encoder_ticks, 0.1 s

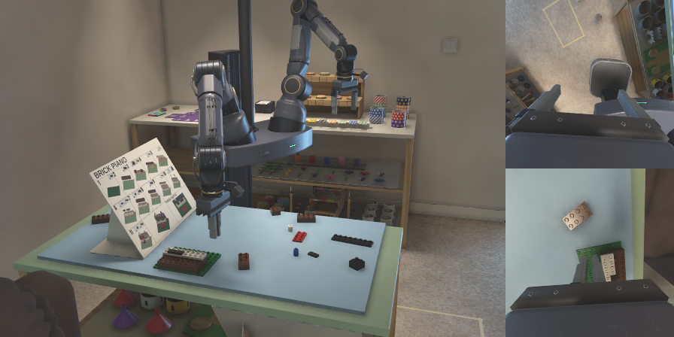R joints 33 54 -14 62 -5 51 -59, 486 -561 107, 0 -1 -100, 38 -93 1, 9. L joints 25 -9 21 132 -20 57 7, 272 264 317, 0 0 -100, 0 -100 0, 110. Torso joints 580. Base. Camera 1549 -1301 719, -73 61 -31, 65 76 -3
2427,2667,1891,2749,1987,2633,1371,9,2331,1946,2281,3549,1817,2692,2124,110,580,0,0,2048

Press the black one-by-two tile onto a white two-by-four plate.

2347,2695,1873,2750,1990,2628,1486,29,2332,1946,2281,3550,1817,2691,2123,110,580,0,0,2048
